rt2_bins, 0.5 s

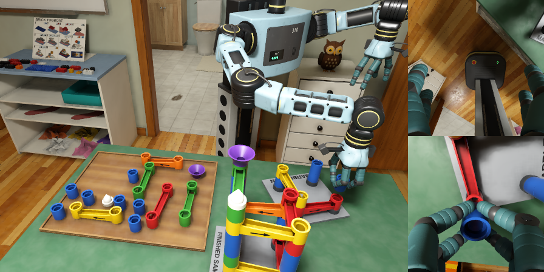R 587 -204 122, 0 0 -100, -84 54 0, 1, tips 19 -8 128, 19 9 129, -19 13 130, -19 -11 130. L 423 103 305, 0 0 -100, 0 -100 0, 112, tips 19 66 131, 19 -66 131, -19 -66 131, -19 66 131. Base. Camera 867 -847 661, -70 45 -55, 54 84 1

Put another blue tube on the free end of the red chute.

0 129 127 127 128 128 128 255 128 128 128 128 128 128 128 128 128 128 128 128 128 128 128 128 128 128 0 128 128 128 128 128 128 128 128 128 128 128 128 128 128 128
